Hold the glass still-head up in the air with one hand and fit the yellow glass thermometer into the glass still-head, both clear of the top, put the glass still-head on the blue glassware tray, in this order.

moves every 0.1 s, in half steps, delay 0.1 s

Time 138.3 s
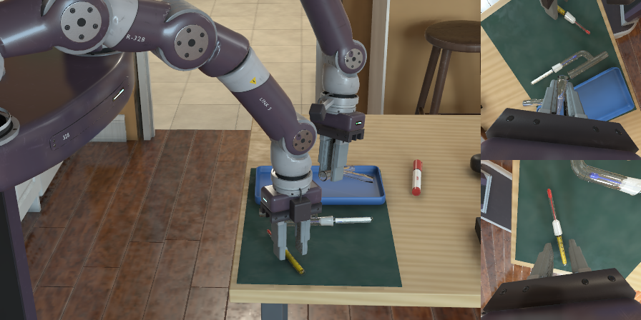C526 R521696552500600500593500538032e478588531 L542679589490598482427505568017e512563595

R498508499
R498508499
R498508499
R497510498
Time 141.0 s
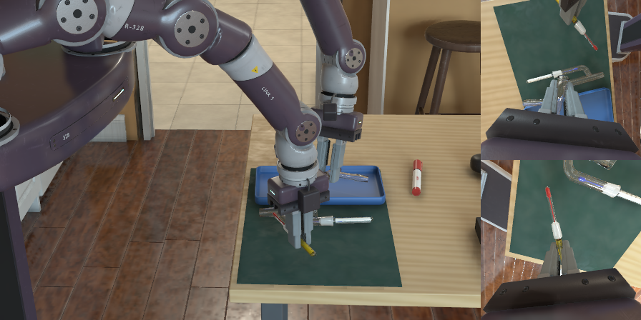C526 R526689551505600505589494545010e479582529 L540678585487596476409498540017e512562595

R532474495510484490500 L489494488498466513500
R532474495510484490500 L487494486497466515500
R535476495511484488500 L489494488497466515500
R537478496511484488500 L490494486500466514500
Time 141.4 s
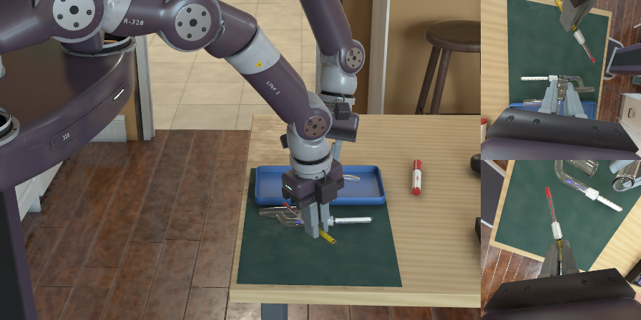C526 R534683551511599513582484555010e481578525 L538677582484594470402488515017e512563596

R537480496508486488500 L490494486500466514500
R536480498508486488500 L487494486499466516500
R537482496509484487500 L489494488499468516500
R537482496509484487500 L489494488500468517500
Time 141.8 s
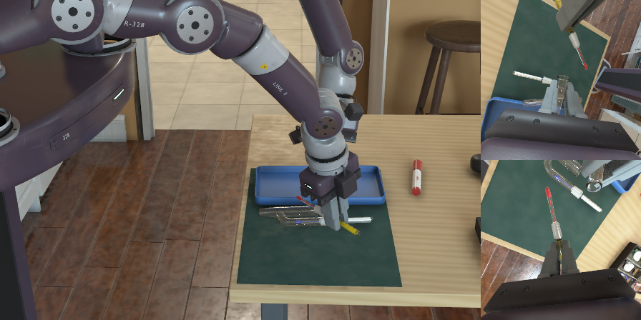C526 R542679550517596522573473562010e482579521 L536676579481592465403476489017e512563596

R538482497509486487500 L489494485500468517500
R539482496509486487500 L489494485500468517500
R538484497507486486500 L489494488502468518500
R538484497509486484500 L489494488501468520500
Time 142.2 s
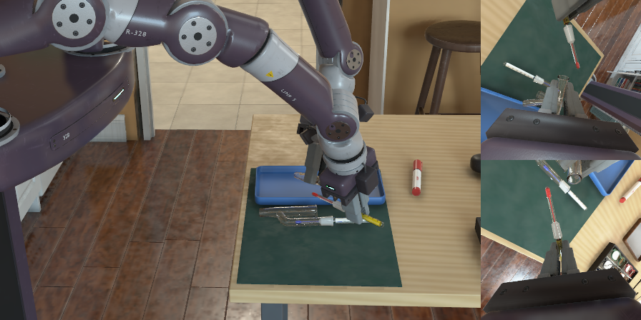C526 R551675550523593530562462568010e484582517 L534676577479589460413464466017e513563596

R537486499509486484500 L489494488499468519500
R538484502507486486500 L490494486502468518500
R537484506507486486500 L489494485504470519500
R531486512506488485500 L487494486501470520500
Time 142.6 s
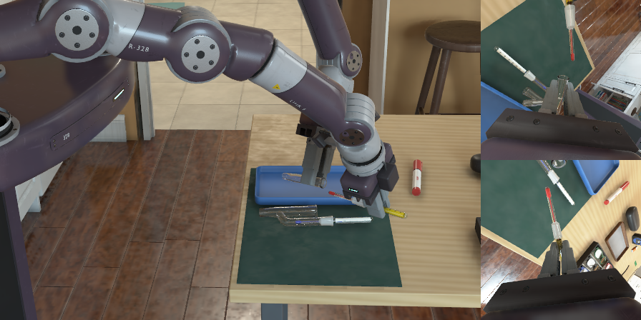C526 R560672550529588538550452572010e485587514 L532675574476586455431452446017e513564596

R510492517505490486500 L491494489500472517500
R488496521504492491500 L491496492501478516500
R479496517503496495500 L491496492501484513500
R479496510 L493496493502490508500
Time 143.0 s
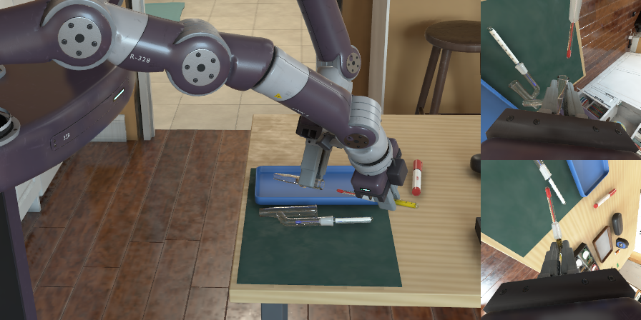C526 R564671554534583544539445574010e484590514 L530674571474583451451445433017e513565596

L496496495501494503500
L498496499500498500500
hold
L498498499
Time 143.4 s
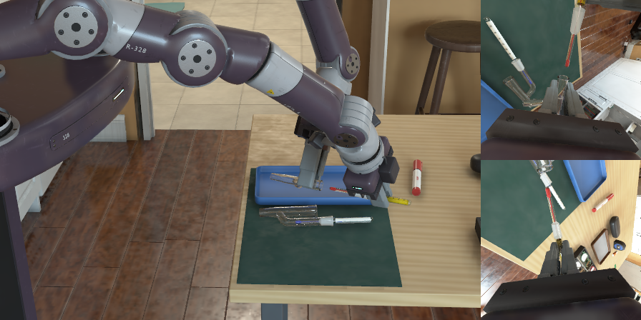C526 R561671555534583544538445574010e483588515 L530674571473582450457443430017e513565596

R496498499
hold
R493498503
R490496508
R483496510
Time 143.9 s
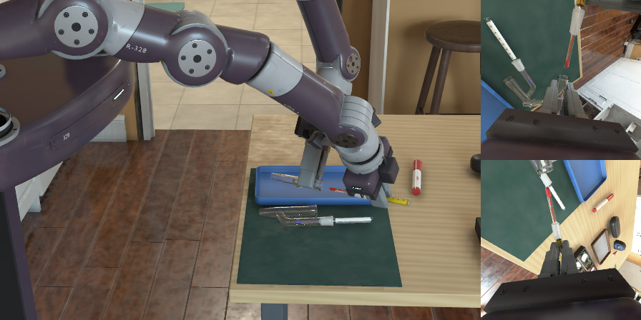C526 R561671555534583544539445574010e483588515 L530674571473582450457443430017e513565596

R480498511500498500500
R477498513
R468500515
R465500515
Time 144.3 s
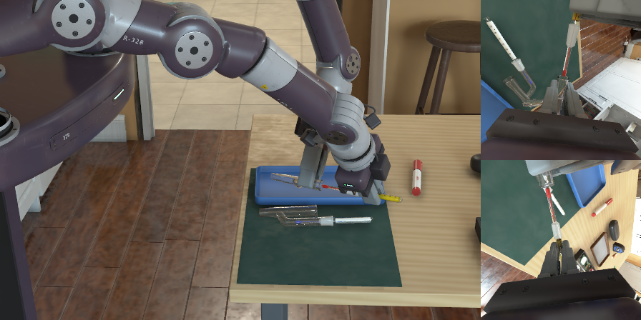C526 R557671558533583545538445574010e482585517 L530674571473582450457443430017e513565596

R464500517
R468500515
R476498510
R484498506
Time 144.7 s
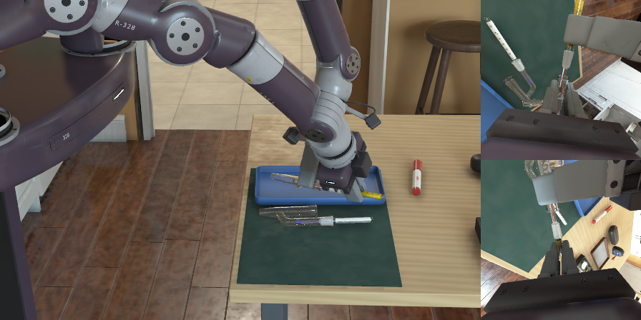C526 R551671562534583545538445574010e479581519 L530674571473582450457443430017e513565596

hold
hold
hold
R496498499
R492498502
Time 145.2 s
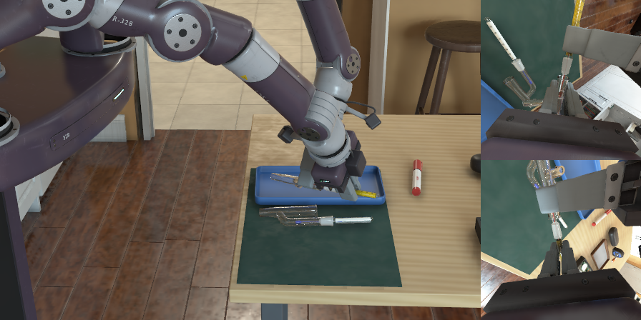C526 R549671563533583545538445574010e478580520 L530674571473582450457443430017e513565596

R489498505500502500500
R489498505
R488498504
R488498504
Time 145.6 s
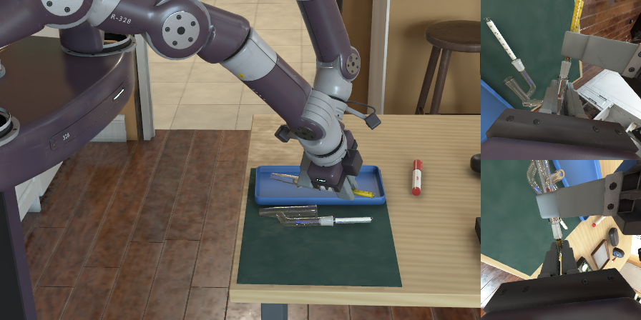C526 R548671564534583544539445574010e477580520 L530674571473582450457443430017e513565596

R488498504
R488498504
R488498504
R487500505
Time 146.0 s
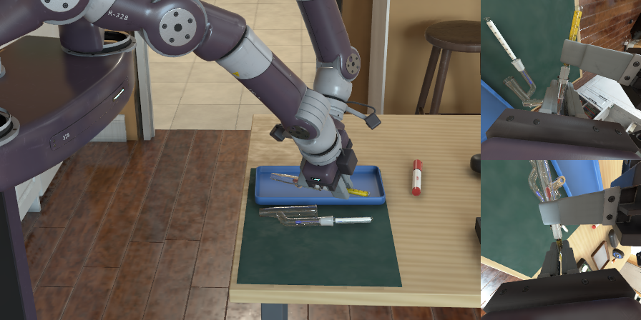C526 R545671565534583544539445574010e476579521 L530674571473582450457443430017e513565596

R487498505
R488498504
R488498504
R488498504
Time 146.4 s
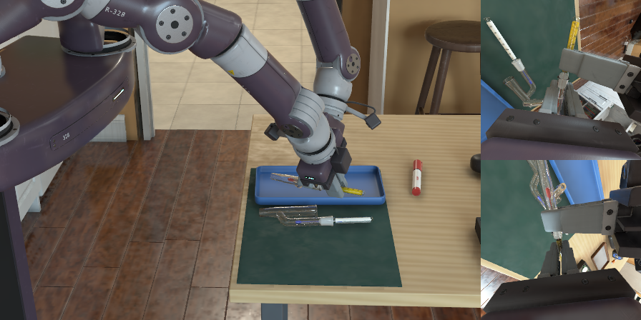C526 R543672566534583544539445574010e475578522 L530674571473582450457443430017e513565596

R488500504
R484500506
R484500506
R498498499 L498498499500500500500
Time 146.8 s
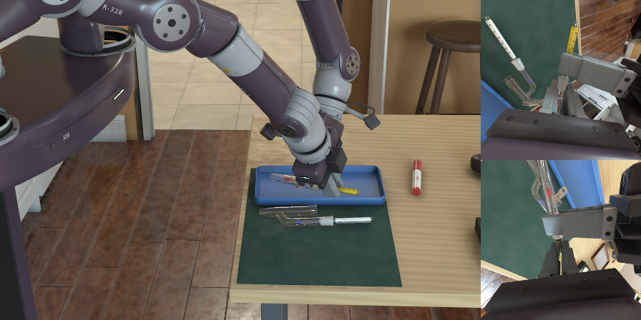C526 R542672567534583544539445574010e473578522 L529674571473582450456443430017e513565596

hold
hold
hold
hold
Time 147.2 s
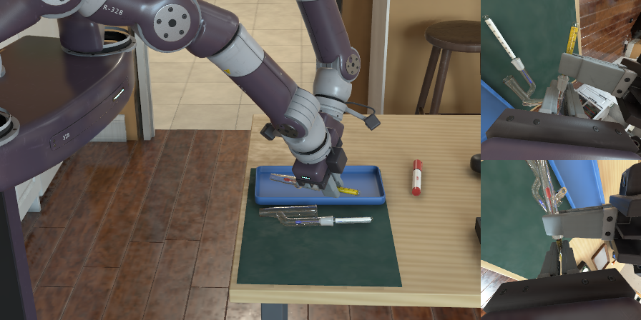C526 R542672567534583544539445574010e474578522 L529674571472582450457443430017e513565596

hold
R496498499
R494498501
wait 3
R498498499
hold
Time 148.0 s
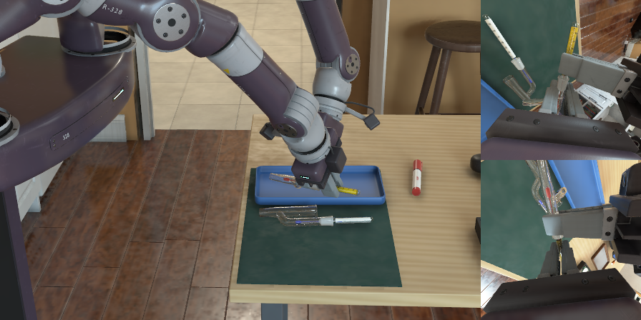C526 R542672567534583544539445574010e474578522 L529674571472582450457443430017e513565596

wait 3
R498498499
hold
hold
R498498499501500498524
hold
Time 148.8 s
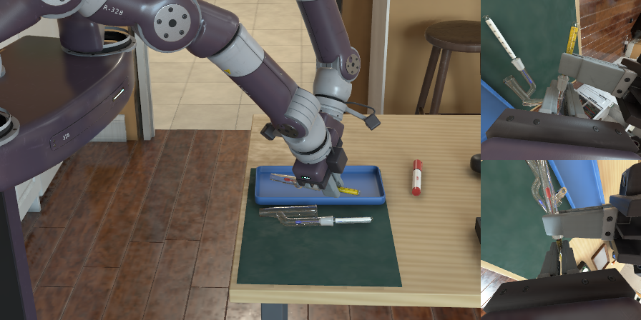C526 R542672567534583544539445574012e474578522 L529674571473582450457443430017e513565596

R497498498500500500500
hold
R497494498
R493484493 L498496506504498498500
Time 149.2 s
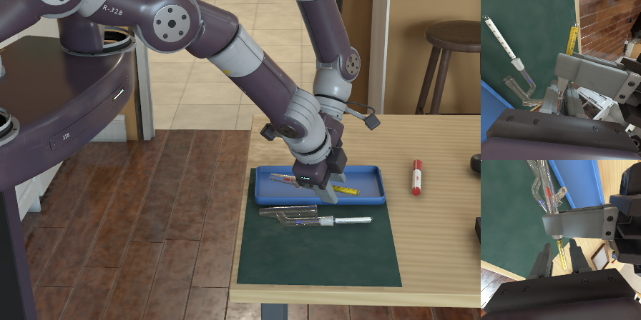C526 R542672567534583545539445574034e474578522 L529674571473582450456443430017e513565596

R487474486 L500496517508494498500
R487474486 L503494538518490498500
R491482489 L507494561527486497500
R492486490 L510496570529482496500
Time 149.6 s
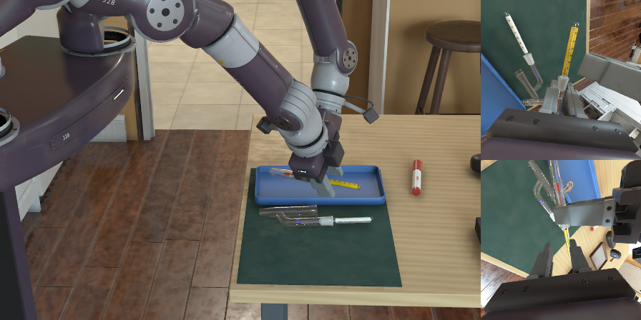C526 R540667565534583545538444574034e472574521 L530673577477587457460451423017e512562598

R494486491 L509500572531480494500
R493486493 L508504569532480493500
R493486493 L508510569532480493500
R494486491 L508520566530480492500
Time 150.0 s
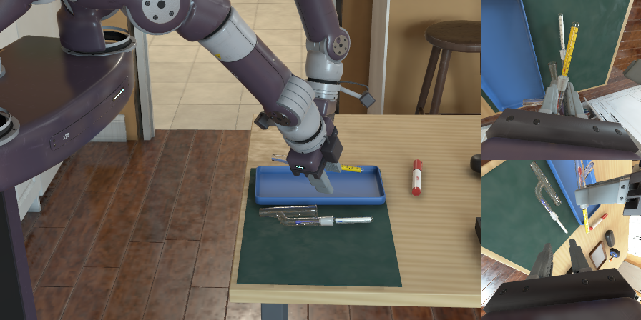C526 R539665563534583545538445574034e471571520 L533674593486596474472471409017e510557602

R494484491 L507528563528480490500
R494486491 L507538556528480490500
R496486492 L506548548528480490500
R498494492 L505556535521484490500
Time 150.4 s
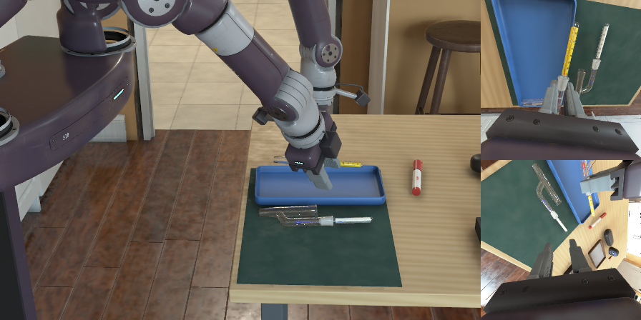C526 R538662561534583545538445574034e470568518 L535682607494600493485492401017e510560604

R503498492 L502560521512492494500
R505500496 L499552512
R503502499 L498536506
L497518501501500498500
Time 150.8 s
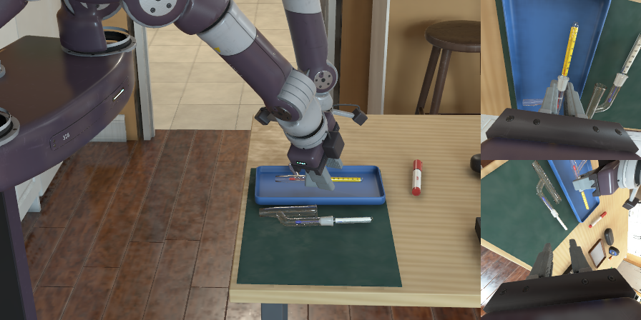C526 R540662560534583545539445574034e471568518 L535694611498600500491499400017e513570605

R498498499
L497498498
hold
hold
L498502499
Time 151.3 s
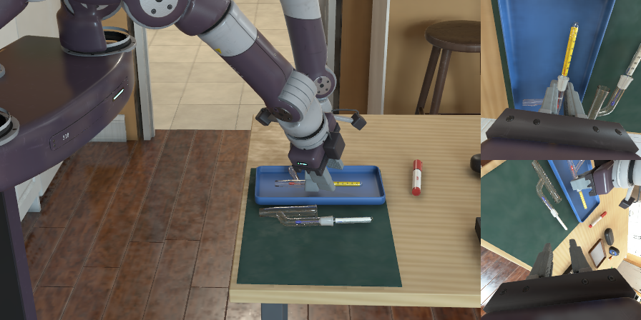C526 R540662560534583545538445574034e471568518 L535696611498600500491500400017e513573605

L497506501
L497508501
L498508499
L498510499
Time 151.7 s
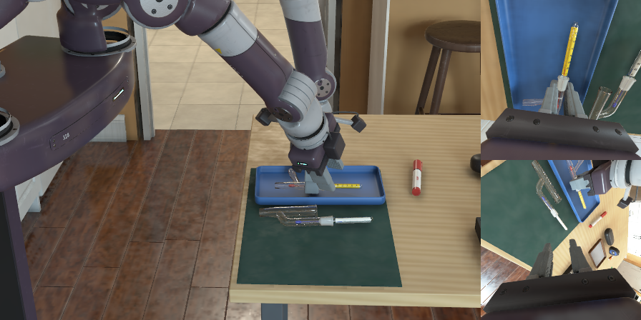C526 R540662560534583545538445574034e471568518 L535697611498600500491500400017e513574606

L498508499
L498498499
hold
hold
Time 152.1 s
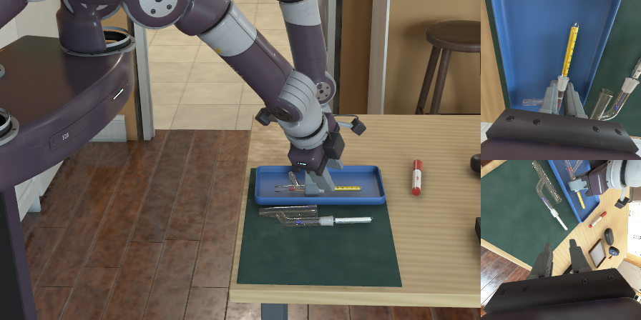C526 R540662560534583545538445574034e471568518 L535699611498600500491500400017e513576606

hold
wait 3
L497496501
hold
L498496499
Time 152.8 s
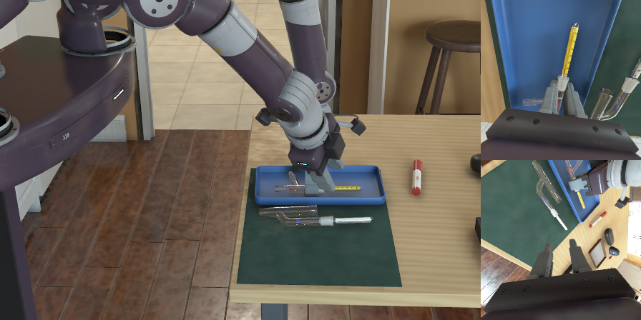C526 R540662560534583545539445574034e471568518 L535699611498600500491500400017e513576606

hold
hold
L498498499500498500516
hold
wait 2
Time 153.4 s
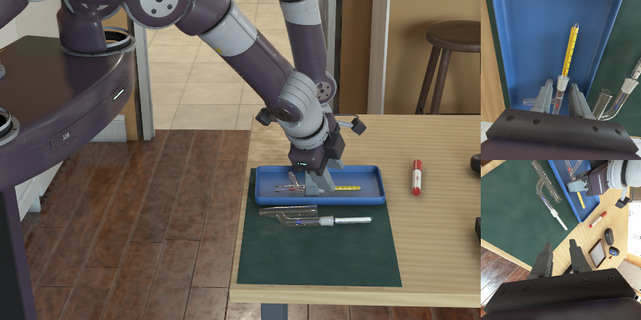C526 R540662560534583545538445574034e471568518 L535699611498600500492500400033e513576606

L497494498
L497474498
L498452499
L498428499
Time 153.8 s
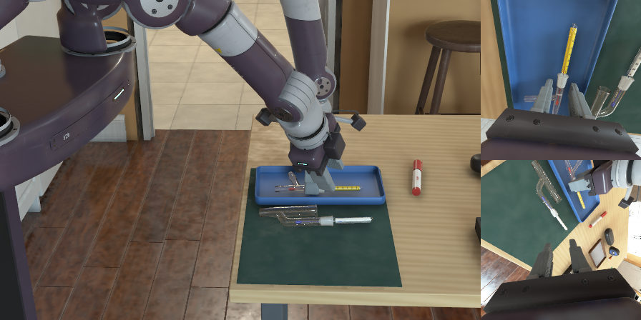C526 R540662560534583545539445574034e471568518 L535695611498600500492500400033e513573605

L498412499
L498416499
L498430499
L498446499
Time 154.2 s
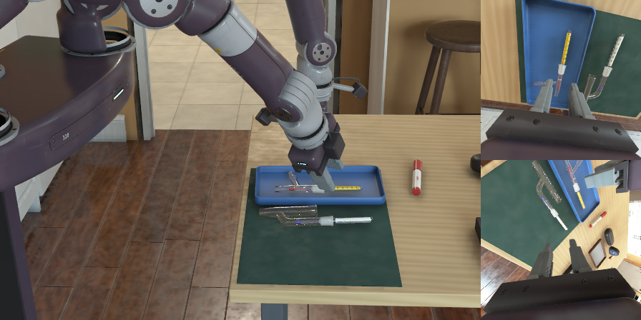C526 R540662560534583545538445574034e471568518 L535678611499600500492500400033e509558605

L498462499
L497478501
hold
L498498499
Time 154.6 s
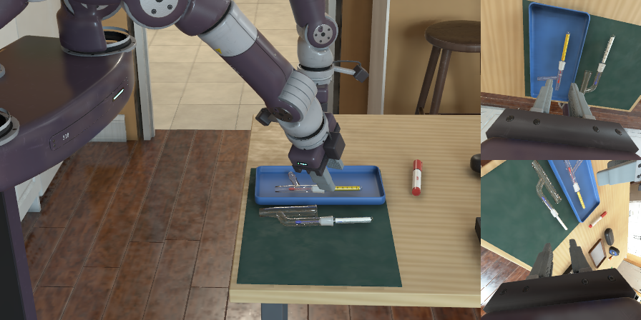C526 R540662560534583545539445574034e471568518 L535671611498600500492500400033e507551604

hold
hold
hold
hold
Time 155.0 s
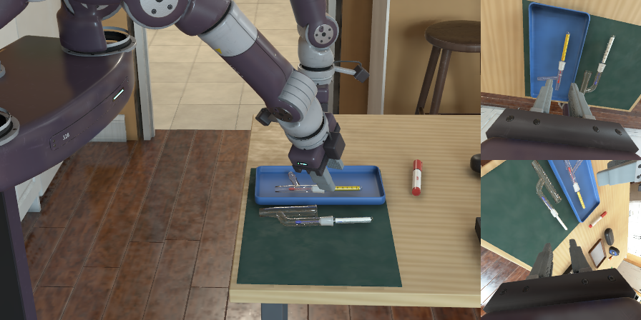C526 R540662560534583545539445574034e471568518 L536671611498600500492500400033e507551604

hold
hold
hold
hold
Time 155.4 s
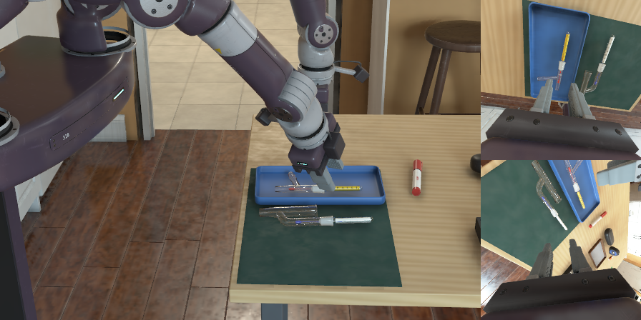C526 R540662560534583545538445574034e471568518 L535671611498600500492500400033e507551604

hold
hold
hold
hold
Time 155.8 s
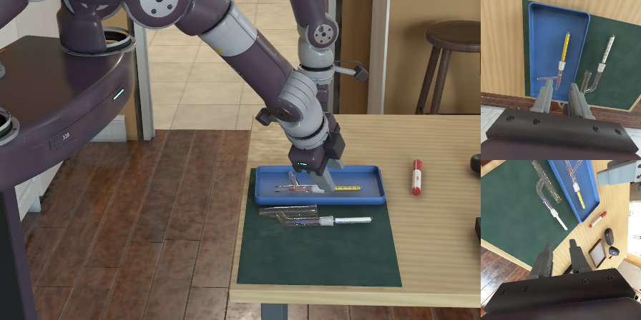C526 R540662560534583545538445574034e471568518 L535671611498600500492500400033e507551604

done
